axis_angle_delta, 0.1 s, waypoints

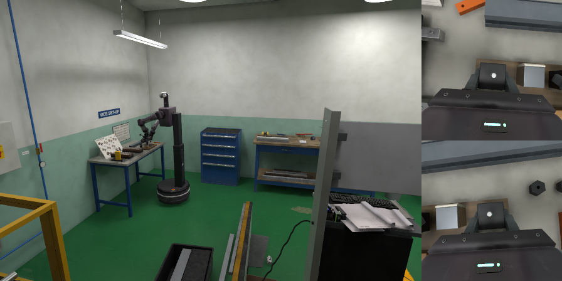R 517 -220 55, 50 -1 -86, -3 -100 0, 48. L 521 -30 64, 50 -1 -87, -3 -100 0, 48. Base. Camera -1345 3174 1052, 22 -94 -25, -97 -23 0

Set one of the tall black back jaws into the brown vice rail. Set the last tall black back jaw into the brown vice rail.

right position: -0.5 1.9 8.0; rotation: 0.11 0.93 -0.36 0.3; gripper: 3.8
left position: -0.2 1.0 10.0; rotation: -0.15 -0.91 0.39 0.2; gripper: 3.8
base: 0.0 0.0 0.0
